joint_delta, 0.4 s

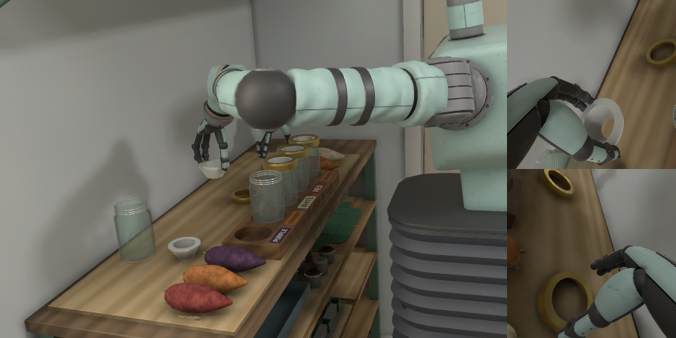R joints 40 51 -13 76 105 -89 -15, 565 -343 58, 0 0 -100, 64 76 0, 81, tips 13 -10 103, 18 88 105, 3 89 106. L joints 87 67 -74 109 90 -64 57, 532 142 177, 0 0 -100, -87 49 0, 60, tips 13 -4 104, 18 -78 106, 3 -77 105. Torso joints 257. Base. Camera -17 1247 539, 37 -88 -30, -93 -36 -9

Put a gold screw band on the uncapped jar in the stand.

R500500500499500500500499t500500500i500501500m500500500 L559490474663458375802485t500480498i499512500m500508499 B500500500
